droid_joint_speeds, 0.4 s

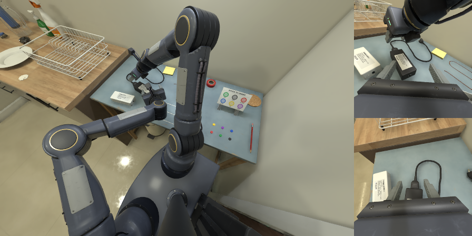R joints 32 18 6 103 30 18 114, 544 -394 93, 68 11 -72, 11 -99 -5, 58. L joints -35 85 54 86 36 -70 105, 390 -375 90, 74 -57 -36, -58 -81 8, 90. Torso joints 475. Camera 8 -57 610, 26 -40 -88, -84 -55 0

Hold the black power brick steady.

[-0.83, 0.14, -0.81, -0.20, -0.71, 0.25, 1.01, 0.50, -0.35, 0.21, 0.13, -0.67, 0.54, -0.40, -0.11, 0.21, 0.000]
